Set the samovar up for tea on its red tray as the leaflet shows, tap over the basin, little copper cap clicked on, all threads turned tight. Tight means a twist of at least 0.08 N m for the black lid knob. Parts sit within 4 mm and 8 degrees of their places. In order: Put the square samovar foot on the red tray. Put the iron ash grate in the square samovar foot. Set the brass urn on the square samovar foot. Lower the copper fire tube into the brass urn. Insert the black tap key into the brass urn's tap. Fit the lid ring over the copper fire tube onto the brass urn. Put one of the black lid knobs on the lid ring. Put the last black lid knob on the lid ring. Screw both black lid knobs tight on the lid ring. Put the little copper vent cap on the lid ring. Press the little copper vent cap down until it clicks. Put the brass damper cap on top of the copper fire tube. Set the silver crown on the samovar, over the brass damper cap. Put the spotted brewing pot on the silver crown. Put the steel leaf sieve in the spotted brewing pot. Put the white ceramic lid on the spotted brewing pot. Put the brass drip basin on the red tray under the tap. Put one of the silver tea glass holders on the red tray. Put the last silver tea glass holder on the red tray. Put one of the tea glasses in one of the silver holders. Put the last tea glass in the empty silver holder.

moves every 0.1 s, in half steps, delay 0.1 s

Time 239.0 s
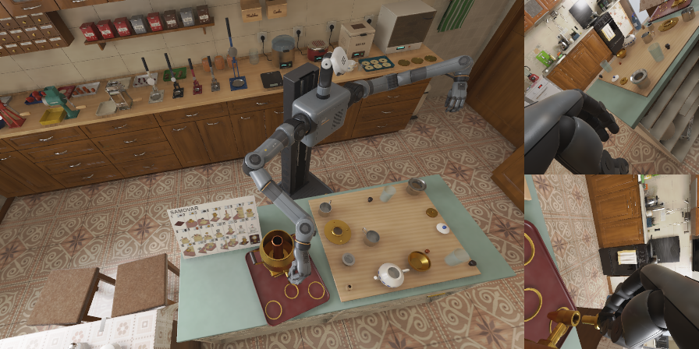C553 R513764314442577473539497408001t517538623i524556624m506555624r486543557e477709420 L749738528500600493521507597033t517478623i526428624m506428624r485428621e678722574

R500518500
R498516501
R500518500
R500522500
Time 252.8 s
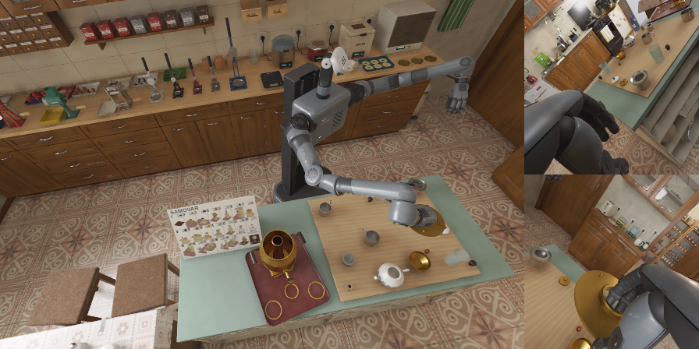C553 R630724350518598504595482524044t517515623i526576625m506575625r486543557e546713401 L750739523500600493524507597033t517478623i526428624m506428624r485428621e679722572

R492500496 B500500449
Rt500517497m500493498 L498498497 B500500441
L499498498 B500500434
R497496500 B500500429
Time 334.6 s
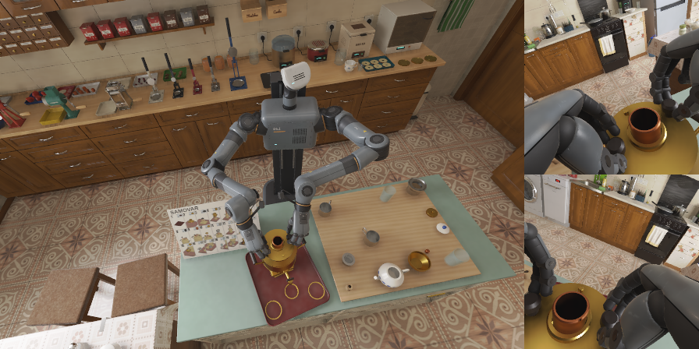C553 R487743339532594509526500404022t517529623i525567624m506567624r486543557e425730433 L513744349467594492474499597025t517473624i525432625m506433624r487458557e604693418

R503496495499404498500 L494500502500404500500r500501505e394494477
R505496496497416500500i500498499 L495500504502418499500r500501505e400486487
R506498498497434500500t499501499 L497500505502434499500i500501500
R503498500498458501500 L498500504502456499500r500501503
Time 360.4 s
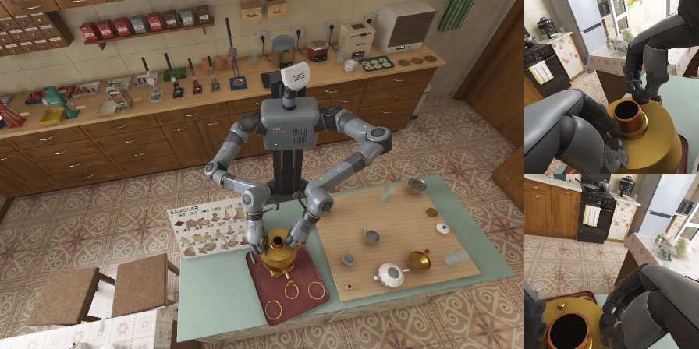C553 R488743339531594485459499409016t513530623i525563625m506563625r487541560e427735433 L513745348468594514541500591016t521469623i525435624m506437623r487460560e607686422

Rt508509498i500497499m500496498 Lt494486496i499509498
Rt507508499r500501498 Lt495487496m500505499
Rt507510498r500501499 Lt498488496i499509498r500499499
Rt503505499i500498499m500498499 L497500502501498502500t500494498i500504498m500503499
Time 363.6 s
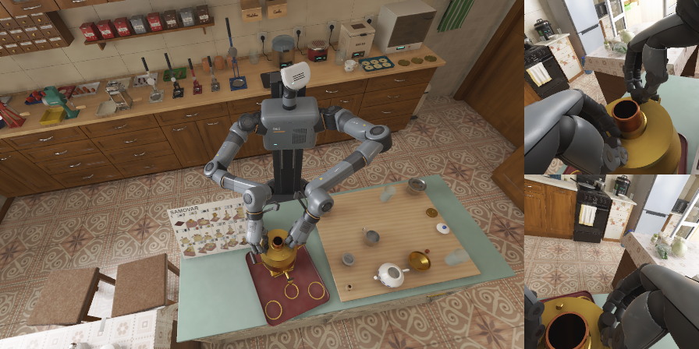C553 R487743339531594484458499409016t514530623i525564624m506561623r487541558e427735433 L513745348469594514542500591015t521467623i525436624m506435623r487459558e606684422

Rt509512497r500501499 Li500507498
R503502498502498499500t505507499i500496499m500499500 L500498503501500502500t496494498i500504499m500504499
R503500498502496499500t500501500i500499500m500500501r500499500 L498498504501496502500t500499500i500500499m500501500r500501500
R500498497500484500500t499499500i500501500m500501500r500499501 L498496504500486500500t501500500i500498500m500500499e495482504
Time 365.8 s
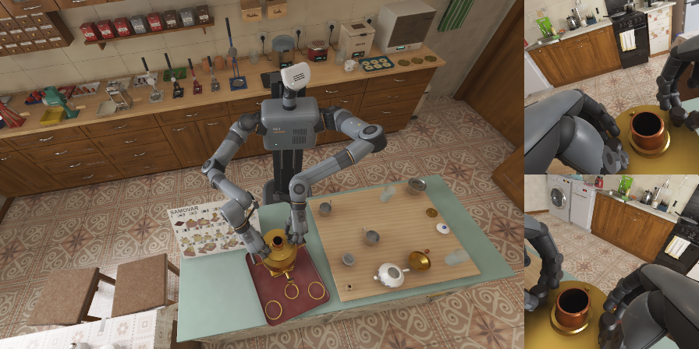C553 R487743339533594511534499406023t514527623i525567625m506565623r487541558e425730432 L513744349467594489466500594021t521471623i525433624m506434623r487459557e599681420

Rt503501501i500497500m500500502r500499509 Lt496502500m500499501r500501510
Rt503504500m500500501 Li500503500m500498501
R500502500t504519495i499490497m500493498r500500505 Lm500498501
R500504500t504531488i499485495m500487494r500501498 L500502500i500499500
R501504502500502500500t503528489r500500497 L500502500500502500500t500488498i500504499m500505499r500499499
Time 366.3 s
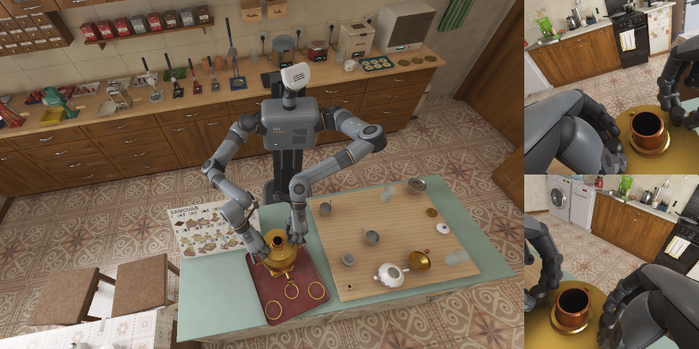C553 R487743339533594511534499406019t516529623i525565625m506564624r487540566e425730432 L513744349467594489466500594022t517472623i525434624m506432624r487460566e599681420

R500502503500520500500t503525491r500500497 L500502500500520500500t502475492i499511497m500512496r500500497e514498504
R500504503500544500500t503522492i499488496m500490496r500500497 L502502499500544500500t503470488i499515495m500515494
R501504504501566502500t504520494i499489497 L503502498500566500500t502480492i499510497m500511496r500500497
R502504503503580500500t504516495i499491497m500492497r500500497 L503502498503580500500t501478492i499513496m500513496r500500497e528500513
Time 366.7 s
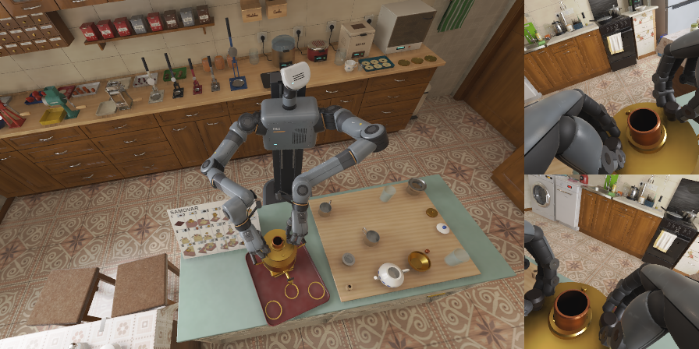C553 R487743339534594505519499402017t515531623i525564624m506564624r487540562e424731434 L512745349466594494482500598016t518467623i525435624m506434624r487460564e602681421

R501504502500580500500t506514496i499493498m500493498 L502500496501580502500t499477491m500513496r500500497
R498504501500570500500t507513497i500496499m500494498r500501497 L500498497498568501500i499514496r500500497
R497504500500544500500t508513497 L500498500498544501500t495482493i499513496m500510497r500500497e504510499
R502504499500518500500t507513497m500497499 Lt494485494i499510497m500509497
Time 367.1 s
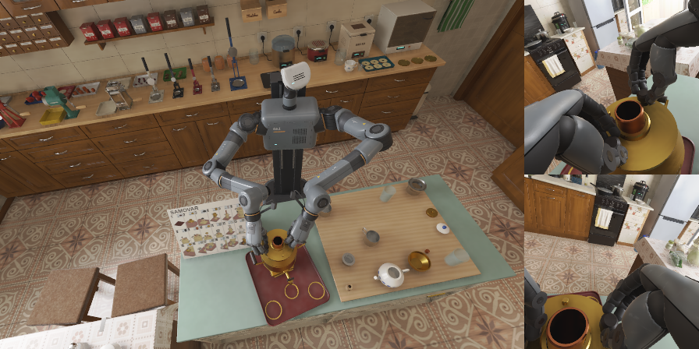C553 R487743339532594489470499405016t512530623i525562624m506562624r487541559e426734434 L513745348467594511530499595014t522466623i525435624m506435623r487460561e606682422

Rt507512497m500498499r500501499 Lt492487495i499508498m500508498r500499498
L498498504501502502500t492489496i500507498m500507498r500499498
Rt506510498i500496499m500499500 Lt493491497i500506499m500506499
R503502498500498500500t502504499i500498499 L500498503501500502500t497496498i500502499m500503499r500501500
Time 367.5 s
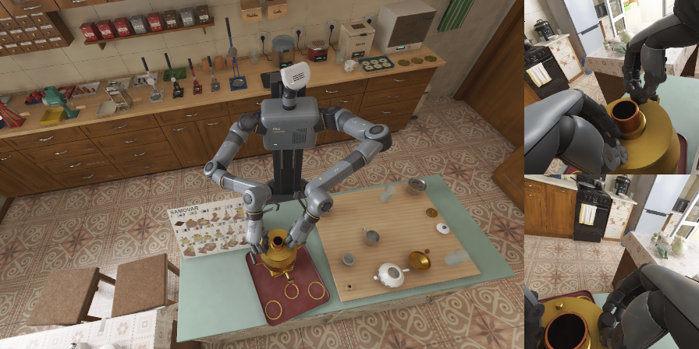C553 R487743339531594485458499409016t514529623i525563624m506562623r487542557e427734433 L513745348469594514542500591014t522466623i525437624m506435624r487459558e606683422

R503500498500492500500t500499500i500501500m500501500r500499500 L500496503501494502500t501500500i500499500m500501500r500501501
R500500497500476500500 L501496504502476499500t501501500i500498500m500499500
R500498497500456500500t500498500i500502500m500502500 L501496504502456499500t501501500i500498500r500500501
R499498498500436500500t500498500i500502500m500503500 L499498506500438500500t500501500i500498500m500499500e496494501
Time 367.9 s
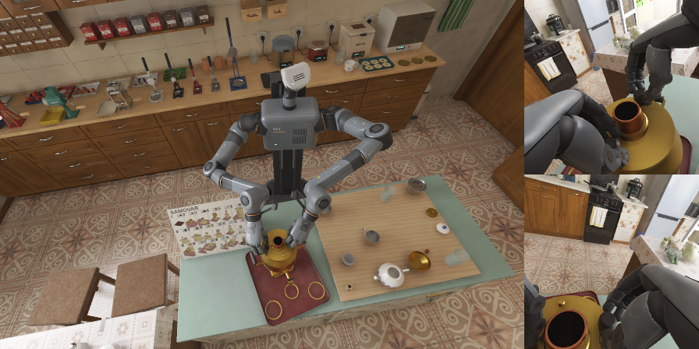C553 R487743339532594489470499404020t513528623i525565625m506563623r487541557e426734434 L513744348468594511530499596018t523468623i525435624m506433624r487460558e605681423

R498498497500422500500i500502500 L499498506501422502500m500499499
R499498496499426498500 L498498504500424503500
R502498496499438498500 L497498502498438501500
R502496499499460498500t501500500i500501500m500501500r500499504 L497500502500462500500
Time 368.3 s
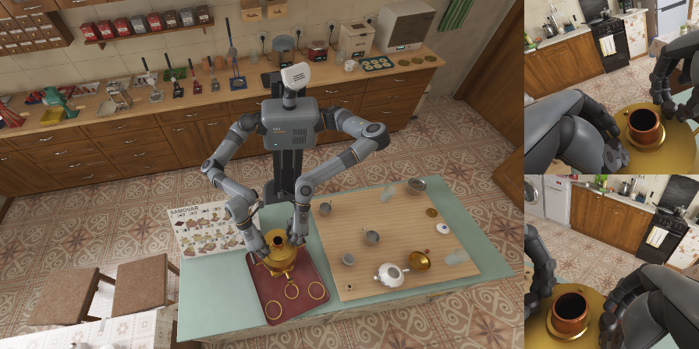C553 R487743339533594507523499403024t513526623i525567625m506565623r487541557e424731434 L513744349466594492477500597020t523469623i525433624m506431623r487460559e602680422

Rt502500501m500502501r500499505 L500500500500484500500
Rt503500501r500499508 L501500502
L501500502
Rt502502500i500498500m500499500r500500505 Lt494501500m500499501r500500507
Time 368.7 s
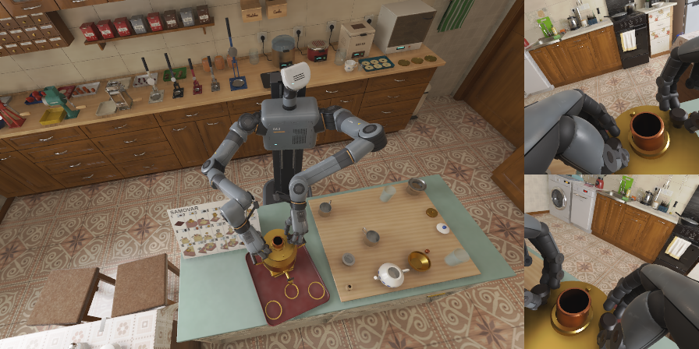C553 R488743339533594511535499406025t516526624i525568625m506567624r487540563e425730432 L513744349467594488466500594020t523469623i525433624m506431623r487460559e599679421

R497502500t501503500i500499500 L500502500i500499500m500503501r500500508
R497504500t501513497i500494499m500495499r500501500 Lt495503500
R500504500t500503500i500497500m500497500r500500501 L500504500m500504500
R502502499501502502500t501508498i500496499m500497499r500500499 L500504500502502499500t500493499i500504500m500502499
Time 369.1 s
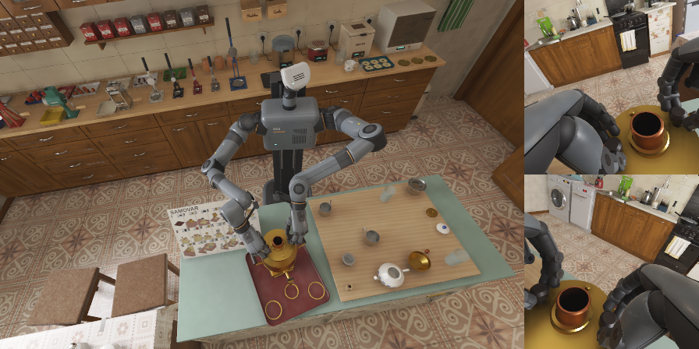C553 R487743339533594511534499406019t517530623i525566625m506565624r487541566e425730433 L513744349467594488466500594022t517471623i525432624m506433624r487460566e599680421

R501502502501518502500t502517494i499491497m500493497r500500497 L500502500502520499500t501484496i499508499m500505498r500500497
R500504503500542500500t503524491i499488496m500490496r500500497 L500502500500542500500t502479494i499510498m500507497
R501504504500564500500t503522492i499489497m500491496r500500497 L503502498500564500500t502483494i499509497m500508497e538506513
R501504504500578500500t504521493m500490496r500500497 L503502498501580502500t501483494i499510497m500509497r500500497e528498513
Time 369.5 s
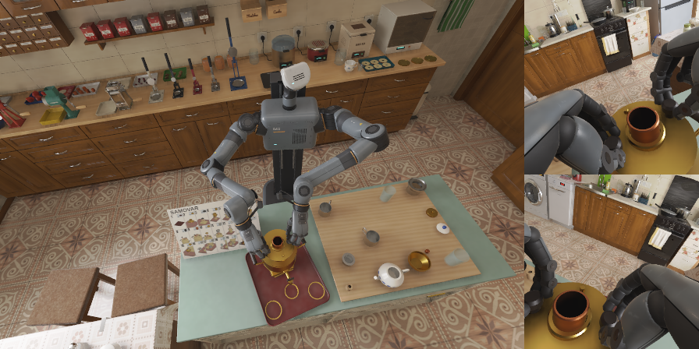C553 R487744339534594504514499401017t515532622i525565624m506565624r487540564e424731434 L513745349466594496487499599016t519467623i525434625m506434624r487460564e602681421

R501504502500578500500t506520494 L500500497500578503500t499483493i499511496
R500504500500570500500t508519494i499492497r500500497 L499500496498568501500t497481493i499513496m500509497r500500497
R497502500500548500500t510518495i499494498m500491497r500500497e516500488 L499498498498546501500t496482493r500500497e502510496
Rt509516496m500495499
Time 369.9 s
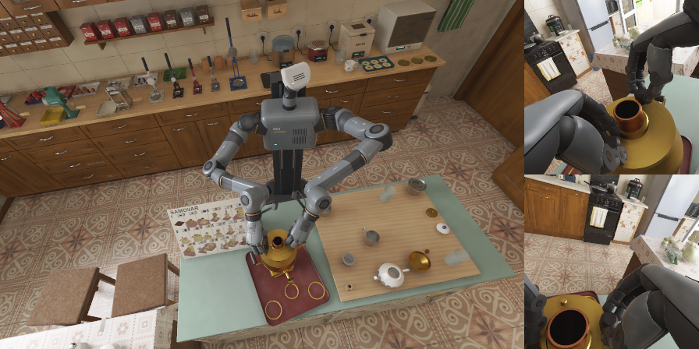C553 R487743339532594486462499407015t512531623i525564624m506563623r487540560e425734434 L513745348468594513538500592015t522466623i525435624m506434623r487460561e606682422

R500502497500506500500t509514496i499494498m500496499r500501498 L498498504501506502500t495483493i499510497m500508498r500499497
Rt509513497m500497499r500501498 Lt494483493
Rt508512497i499495499m500498499
Rt507511497m500499499r500501499 Lt496486495i500508498m500507498r500499499
R503502498500498500500t503505499i500498499 L498498501502498499500t497494498i500504499m500503499
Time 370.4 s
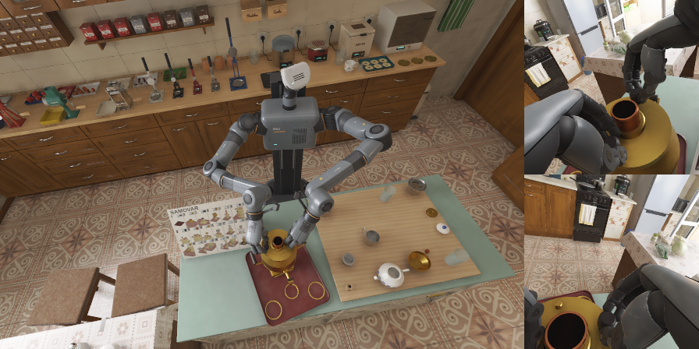C553 R487743339531594485458499409016t514530623i525564624m506562623r487541557e426733433 L513745348468594514542500591014t521465622i525435624m506434623r487459558e606682422

R503500498500492500500t499500500i500500499m500500501r500500501 L498496501502494499500t500501500i500499500m500501500r500500501
R500498497500478500500t499499500i500501500m500501501r500499501 L498496504500480500500t500501500m500499500r500501501
R500498497500458500500t500498500i500501500m500502500 L499496506500460500500t500501500i500498500m500499500
R500498497500438500500t501498500i500502500m500503500 L499498506503438500500e496492501
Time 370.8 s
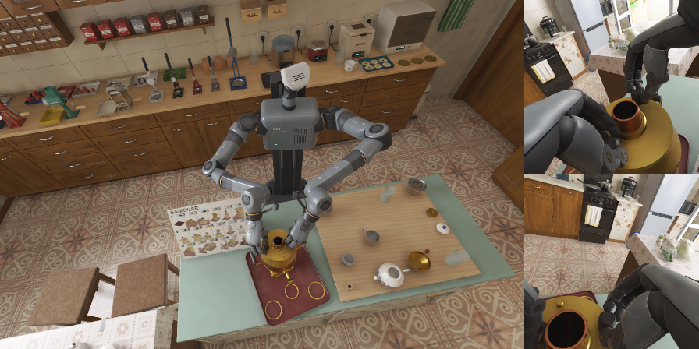C553 R487743339532594487465499406019t513529623i525566624m506563624r487542558e425733434 L513745348468594512535500594018t522468623i525434624m506432624r487458558e605681423

R500498497500422500500 L501498504501422502500
R499498496500424500500t500499500 L500500503498424501500
R499498496499436498500 L497500502498436501500
R500498497499458498500i500499500 L497500502500458500500
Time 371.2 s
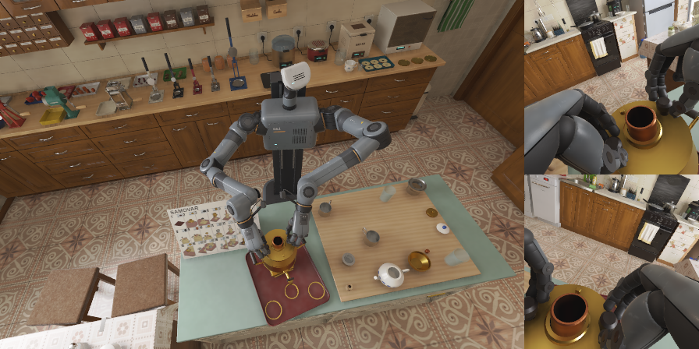C553 R487743339533594505516500401023t514527623i525568624m506565624r487541558e423730434 L513744349466594495484499599020t521468623i525433624m506431624r487459558e602679422

R500498500
Rt501499500m500501500r500499503 L500500500500496500500
Rt502499500i500501500m500502500r500499506 Lt501499499
hold
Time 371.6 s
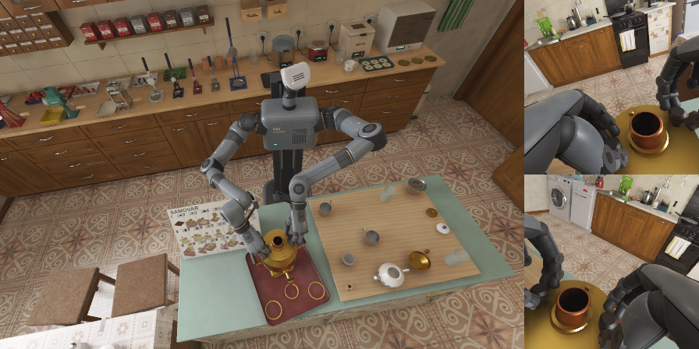C553 R487743339532594511534499406023t514527623i525567624m506566624r487541558e424729433 L512744349467594489466500594020t521469623i525433624m506431624r487459558e598679421

Rt502501501m500500501r500500506 Lt496503500i500498500m500500501r500501504
Rt501504501i500497501m500496501 Lt495504501m500503501r500501509
R500502500t501504500 Lt497495499i500503500m500503500r500500507
Ri500496500 L500502500t500481494i499511498m500509497r500499502
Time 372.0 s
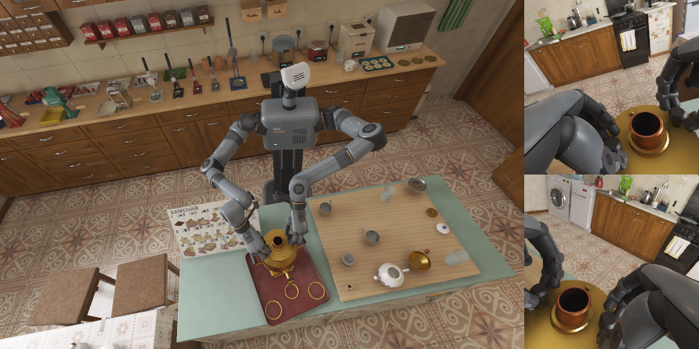C553 R487743339532594511534499406023t516527624i525568624m506566625r487540566e424729433 L512744349467594488466500594023t519471623i526431624m506431624r487460562e598679421

R500504500t501505499i500499499m500498499 L500504500t503471488i499516495m500512494r500500497
R500504500500516500500t501511497i500497498m500496497r500500498 L502504499502516499500t502479492i499510497m500509496r500500497
R500504503500540500500t501514496i500495498m500494497r500500497 L503504498502540499500t502479493i499510497m500510496r500500497
R501502504500562500500t501515496i500494499 L503504498500562500500t502477492i499511497m500511496r500500497e538508513
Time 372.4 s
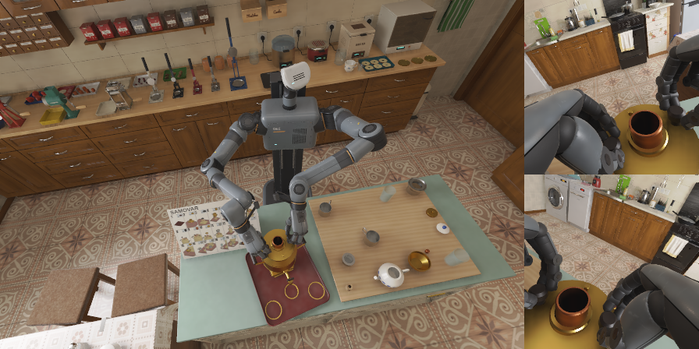C553 R487744339533594509530499405019t517529624i525566624m506564625r487540566e424729433 L512744349467594490470500596016t518467622i525435624m506433623r487460563e599679421

R501502504500578500500t503518494i499491498m500491497r500500497 L503504498500580500500t501475490i499513496m500512496
R501502502500580500500t504519494r500500497 L502502496500580500500t499474488i499515495m500513495r500500497e516498508
R500502500500572500500i499489497 L501502494501570502500t498477490i499514496m500512496
R502502499500548500500t505517495i499490497m500495498r500500497 L500500497500548503500t496480492i499512496m500511497r500499498
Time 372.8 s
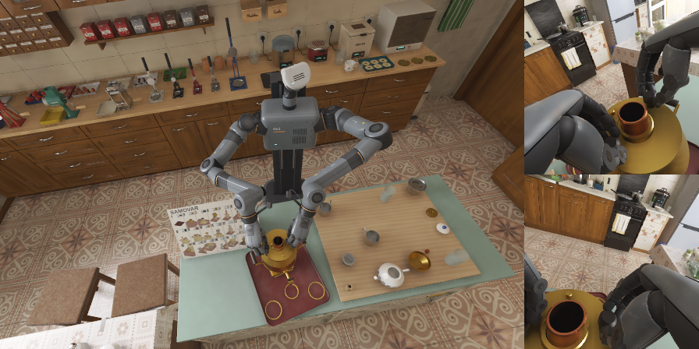C553 R487744339534594494485499401016t515532623i525566625m506562623r487540563e423732435 L513745349466594506516499599014t522465622i525435624m506434623r487460560e605680423

R503502498500522500500t505515496i499491497m500497499 L500500500500522503500t495482493i499509497m500509498r500499498
Rt506513497i499493498m500499500r500501497 Lt493484493i500508497m500508498
Rt507511497i499494498 Lt492486495i500507498m500507499r500499499
Rt507510498i500495499m500500501 Lt494489496i500506499m500506499r500499499
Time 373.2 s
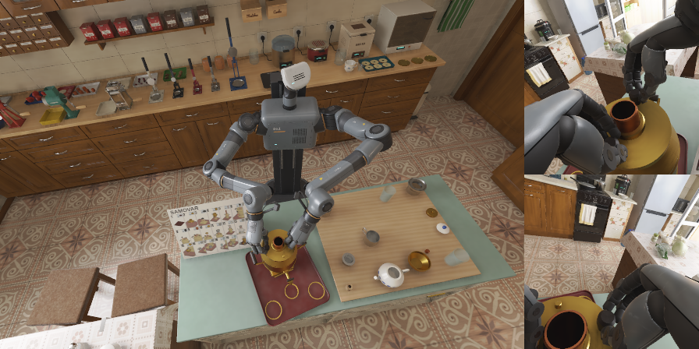C553 R487744339531594485458499409014t513532623i525565624m506560623r487540559e426733433 L513745348468594514542500591012t523464622i525437624m506434623r487458557e605682422

Rt502504499i500497499m500500499 Lt500496498i500499500m500505498
R500502497t498500500i500499500m500501500r500499501 Lt505502500i500496501m500503498r500501500
Rt498499500i500499500 L504502499502500499500t505503501i500495501m500502499r500501501
Rt499498500i500501500m500502500 Lt504503501i501494501m500501499
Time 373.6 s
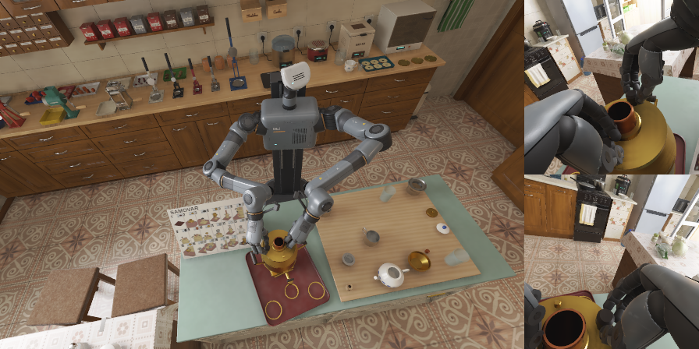C553 R487744339531594485458499409015t514532623i525567625m506560623r487541558e426733433 L512744349468594515543500590011t519463621i525441623m506430624r486458556e606682422

Rt500498500i500502500m500503500 Lt502503501i501494501m500500499
Rt500497500i500503500m500504500 Lt501503500
Ri500502500 Li500497500
Rt501498499i500500499 Li500498500
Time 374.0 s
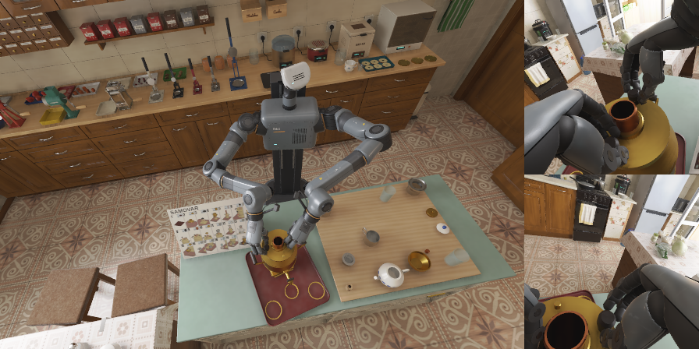C553 R487744339531594485458499409021t513528623i526569625m506563623r487540559e426733433 L513745349468594515543500590018t524467622i525434624m506430623r487459557e606682422

hold
Ri500499500
Rt500499500m500502500r500500502
R500498500t502499501m500503501r500500505 L500498500
R500496500m500503501r500500505
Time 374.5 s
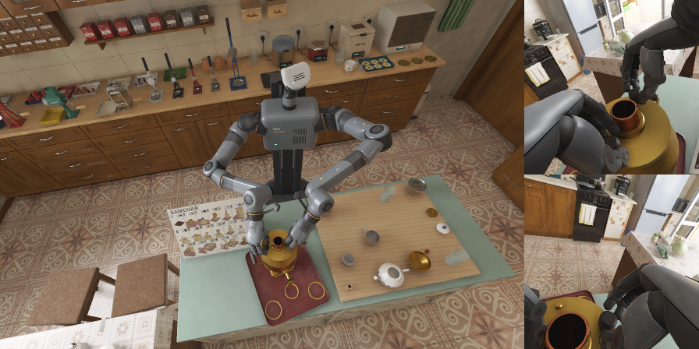C553 R487744339531594485458499409024t514526622i525569625m506565623r487540560e426733433 L513745348469594515542500591020t524468622i525433624m506430623r487459557e606682422

Rt503499501m500503501r500500505 L500496500
R500480503 L500480500i500501500m500502500
R500454503r500500502 L501454502m500503500
R478442517500494503500 L530452502499496498500t497505501r500501503e518476519
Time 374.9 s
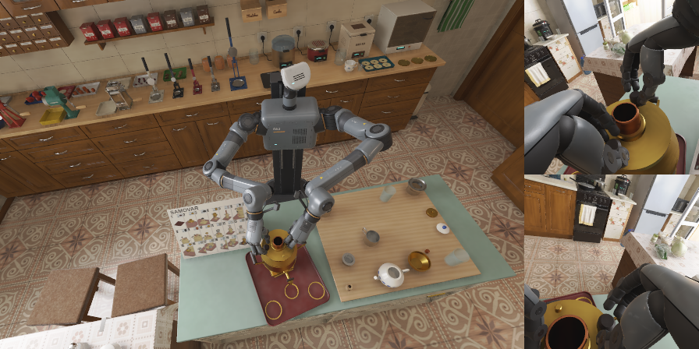C553 R487741339531594485458499409027t517525623i525569625m506569624r487540565e426732432 L513742348468594515542499591020t524468622i525433624m506431623r487459557e606682422

R445444544499484511500i500501500r500500501 L575472501499488496500t495506501i500499501m500500501r500501505e543476535
R417458566498478517500e423476561 L609502502499482493500t495506501i500498501r500501506e562488543
R403476577497474518500e413478587 L623526504498480491500t496504501r500500506e565498546
R397490582497470518500 L626542501498480491500e564506548
